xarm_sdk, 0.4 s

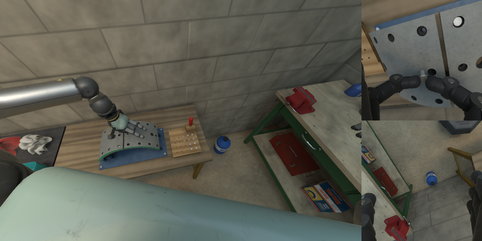R 358 -490 1360, 0 0 -100, 0 100 0, 126, tips 0 -75 145, 23 74 147, 0 74 147, -23 74 147. L 411 350 1031, 3 -11 -99, -6 99 -12, 5, tips 0 14 130, 23 -88 140, 0 -9 131, -23 -87 141. Base. Head 10 56. Camera 125 14 1652, 55 10 -83, 17 -98 0
right.set_servo_cartesian([358.0, -490.1, 1360.2, 180.0, -0.1, 180.0])
right.set_gripper_position(850)
right.move_thumb(0.0, -75.3, 145.1)
right.move_index(23.0, 73.7, 146.7)
right.move_middle(0.0, 73.7, 146.7)
right.move_ring(-23.0, 73.7, 146.7)
left.set_servo_cartesian([410.6, 350.0, 1030.9, -173.3, 1.3, -176.5])
left.set_gripper_position(33)
left.move_thumb(0.0, 13.8, 129.5)
left.move_index(23.0, -88.2, 140.5)
left.move_middle(0.0, -8.7, 130.8)
left.move_ring(-23.0, -87.4, 140.7)
base.move(0.0, 0.0, 0.0)
head.move(10.0, 56.0)

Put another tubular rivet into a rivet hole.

right.set_servo_cartesian([357.8, -489.7, 1360.4, 180.0, -0.1, 180.0])
left.set_servo_cartesian([399.3, 411.2, 1022.9, -171.9, 1.3, -173.7])
left.set_gripper_position(0)
left.move_thumb(0.0, 10.3, 127.6)
left.move_index(23.0, -93.0, 136.8)
left.move_middle(0.0, -5.4, 128.0)
left.move_ring(-23.0, -87.3, 140.8)
head.move(9.8, 56.0)
